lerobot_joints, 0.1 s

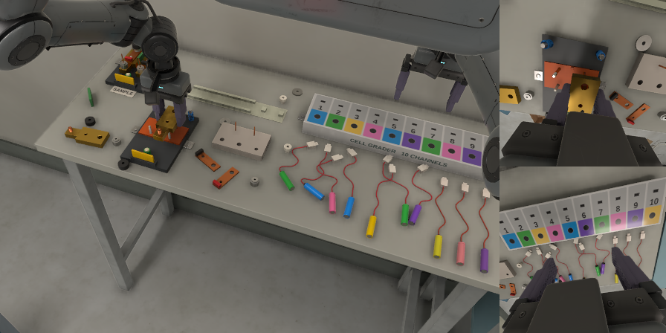R joints -9 2 -14 102 -4 -93 19, 367 -154 185, 0 0 -100, 0 -100 0, 94. L joints -23 33 -5 92 -49 -51 61, 234 370 72, 0 0 -100, 0 -100 0, 41. Torso joints 751. Base. Camera -435 -39 819, 61 20 -77, 33 -94 2
{"right_j1.pos": -8.8, "right_j2.pos": 2.1, "right_j3.pos": -14.5, "right_j4.pos": 102.3, "right_j5.pos": -4.0, "right_j6.pos": -93.2, "right_j7.pos": 18.6, "right_grip.pos": 100, "left_j1.pos": -23.1, "left_j2.pos": 33.3, "left_j3.pos": -4.7, "left_j4.pos": 91.6, "left_j5.pos": -48.8, "left_j6.pos": -51.4, "left_j7.pos": 60.7, "left_grip.pos": 44, "t1.pos": 751.1, "forward.pos": 0.0, "left.pos": 0.0, "turn_left.pos": 0.0}

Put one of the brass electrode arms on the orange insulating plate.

{"right_j1.pos": -8.8, "right_j2.pos": 2.1, "right_j3.pos": -14.5, "right_j4.pos": 102.3, "right_j5.pos": -4.0, "right_j6.pos": -93.2, "right_j7.pos": 18.6, "right_grip.pos": 100, "left_j1.pos": -22.1, "left_j2.pos": 33.0, "left_j3.pos": -6.5, "left_j4.pos": 88.9, "left_j5.pos": -45.9, "left_j6.pos": -50.4, "left_j7.pos": 58.4, "left_grip.pos": 33, "t1.pos": 751.2, "forward.pos": 0.0, "left.pos": 0.2, "turn_left.pos": 0.0}
